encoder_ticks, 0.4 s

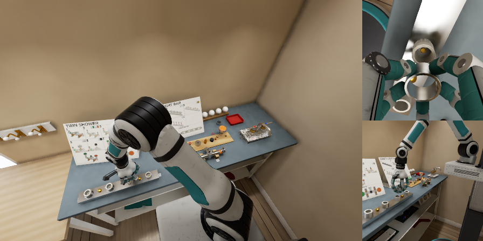R joints -44 40 109 -1 31 76, 422 346 99, 0 0 -100, 85 -53 1, 39, tips 0 -27 146, 26 -9 146, 16 23 146, -17 23 146, -26 -9 145. Torso joints 863. Base. Camera 18 165 910, 66 -21 -72, -30 -95 0
1550,2498,3291,2042,2400,2917,39,0,-27,146,26,-9,146,16,23,146,-17,23,146,-26,-9,145,863,0,0,2048

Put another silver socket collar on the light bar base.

1529,2528,3265,2052,2400,2913,24,0,-17,141,12,-5,140,9,10,140,-8,12,139,-13,-4,139,863,0,0,2048
